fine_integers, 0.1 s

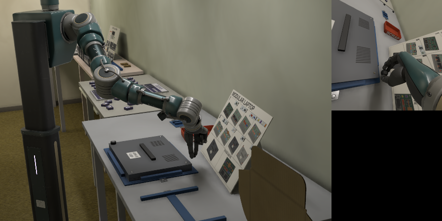R -47 -660 72, 1 0 -100, 98 20 1, 16, tips 15 30 125, 24 62 125, 6 61 126, -10 42 56, -22 42 51. Base. Camera -1531 -1275 704, 86 42 -28, 42 -91 -4
-4673,-66033,7171,19765,24294,97,1607,1517,3038,12474,2368,6156,12517,578,6135,12612,-993,4222,5598,-2176,4185,5114,0,0,0

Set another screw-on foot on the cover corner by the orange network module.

-5015,-65973,6571,19391,24703,94,144,1529,4260,12159,2299,5711,12385,564,5428,12349,-1044,4176,5649,-2111,4106,5167,-18,0,1
